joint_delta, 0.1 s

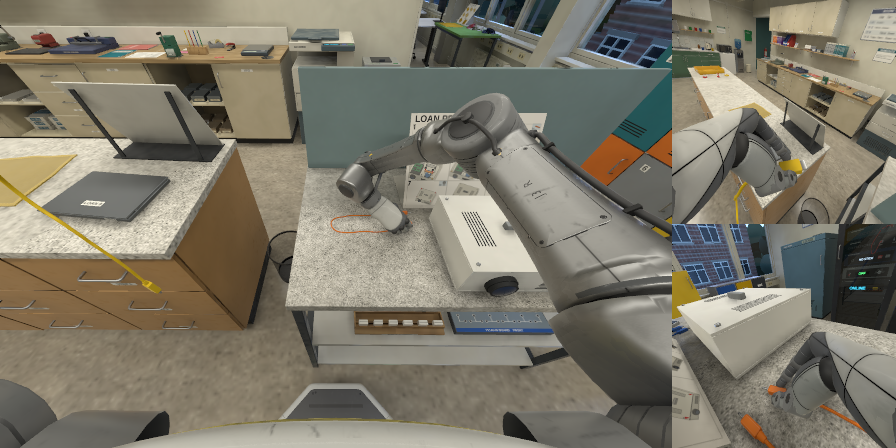R joints 94 23 -124 61 -75 100 37, 612 -225 875, 30 -60 -74, -90 -43 -1, 2, tips 16 34 134, 18 57 135, 7 48 68, -11 46 60. L joints 131 105 -73 113 -93 103 -71, 449 388 1421, 61 -28 -75, -41 -91 0, 8, tips 15 -31 134, 18 -61 136, 7 -48 68, -11 -47 60. Torso joints 713. Base. Head 0 48. Camera 133 3 1410, 67 0 -74, 0 -100 0

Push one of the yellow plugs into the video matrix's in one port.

R497499499497501501497498t503520494i503483493m500500500r500499500 L500499500499500501500492t506484496i502516494m500500499r500500500 B500500500 E500499
